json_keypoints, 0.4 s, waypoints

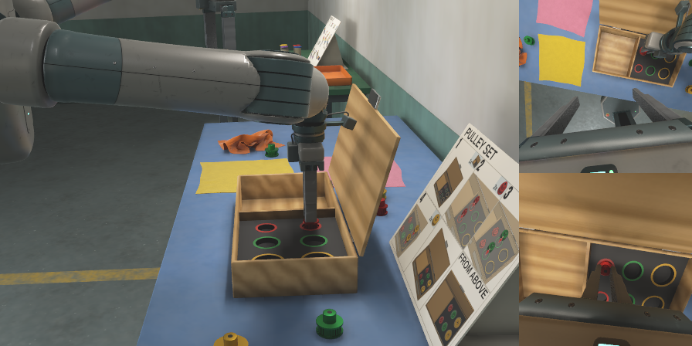R 659 -89 872, 0 0 -100, -33 -94 0, 21. L 547 139 1172, 0 0 -100, 0 -100 0, 128. Base. Camera 177 -1153 1379, 31 89 -33, 94 -34 -4
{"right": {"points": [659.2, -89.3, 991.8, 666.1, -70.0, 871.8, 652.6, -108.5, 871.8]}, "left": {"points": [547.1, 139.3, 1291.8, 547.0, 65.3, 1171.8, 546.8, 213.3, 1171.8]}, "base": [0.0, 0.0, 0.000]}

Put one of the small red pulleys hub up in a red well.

{"right": {"points": [658.9, -89.5, 984.9, 664.9, -72.8, 864.9, 653.4, -105.8, 864.8]}, "left": {"points": [546.5, 139.2, 1292.0, 546.5, 65.2, 1172.0, 546.3, 213.2, 1172.1]}}
